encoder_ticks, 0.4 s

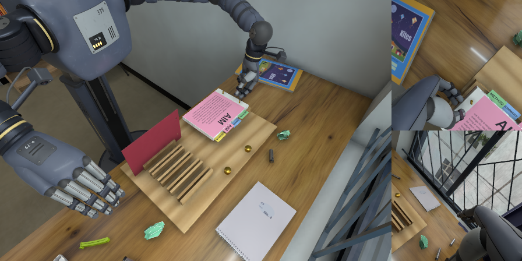R joints 83 94 -68 128 -105 61 -145, 460 -370 265, 18 1 -98, 98 8 18, 96, tips 15 -12 123, 21 106 124, 4 106 125, -13 107 122, -28 104 102. L joints 77 47 -85 87 91 -83 106, 535 200 73, -30 -67 -68, -26 -63 73, 13, tips 15 -33 124, 24 -61 125, 7 -61 125, -10 -40 64, -22 -39 58. Torso joints 707. Camera 714 -415 630, -33 53 -78, 87 50 -3
2992,3121,1271,3509,849,2739,393,96,15,-12,123,21,106,124,4,106,125,-13,107,122,-28,104,102,2920,2583,1084,3040,3083,1102,3255,13,15,-33,124,24,-61,125,7,-61,125,-10,-40,64,-22,-39,58,707

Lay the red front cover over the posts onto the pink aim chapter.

2995,3120,1274,3509,852,2744,392,96,15,-12,123,21,106,124,4,106,125,-13,107,122,-28,104,102,2948,2650,1114,3177,3096,1173,3258,16,15,-31,124,24,-62,125,6,-63,125,-10,-40,65,-22,-39,60,704
